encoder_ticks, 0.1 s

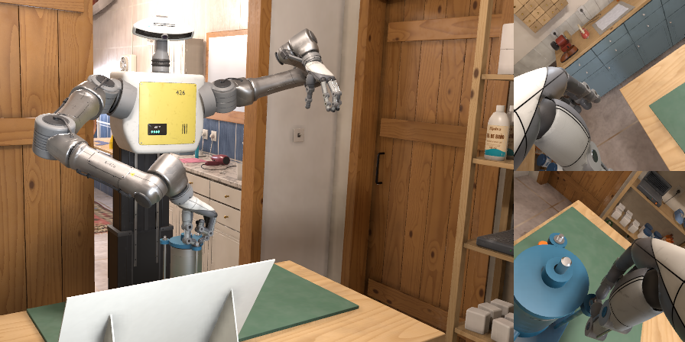R joints 60 50 -73 73 -64 57 106, 618 -144 185, 0 -2 -100, -7 100 -2, 0, tips 18 41 121, 19 64 123, 7 49 68, -11 46 60. L joints 69 97 -40 136 86 -79 62, 520 340 554, 0 0 -100, -100 0 0, 104, tips 9 10 133, 25 -112 135, 7 -113 135, -11 -113 131. Torso joints 933. Base. Camera 1878 -830 626, -81 56 -16, 56 83 4
2730,2611,1220,2883,1322,2702,3254,0,18,41,121,19,64,123,7,49,68,-11,46,60,2829,3155,1594,3597,3027,1147,2749,104,9,10,133,25,-112,135,7,-113,135,-11,-113,131,933,0,0,2048

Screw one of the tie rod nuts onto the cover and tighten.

2721,2619,1223,2894,1320,2674,3281,0,17,44,120,20,59,121,7,48,68,-11,46,61,2830,3152,1593,3595,3025,1145,2749,104,9,10,133,25,-112,135,7,-113,135,-11,-113,131,932,0,0,2048
